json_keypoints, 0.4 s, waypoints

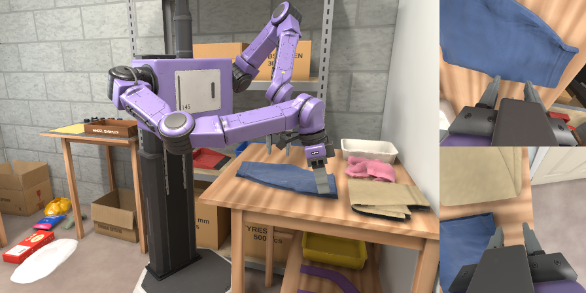R 593 56 63, 22 14 -96, 53 -85 0, 42. L 353 170 84, -6 11 -99, -86 -51 -1, 53. Base. Camera 975 -654 393, -72 64 -28, 66 75 -1
{"right": {"points": [566.2, 39.5, 178.9, 576.8, 82.2, 63.0, 609.5, 29.7, 63.2]}, "left": {"points": [360.0, 156.9, 203.4, 321.9, 151.6, 84.1, 384.6, 188.5, 84.6]}, "base": [0.0, 0.0, 0.000]}

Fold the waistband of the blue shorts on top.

{"right": {"points": [544.4, 11.2, 194.1, 545.2, 51.9, 75.8, 597.1, 3.8, 80.9]}, "left": {"points": [317.0, 121.6, 194.1, 276.5, 115.2, 75.1, 341.8, 153.6, 75.0]}}
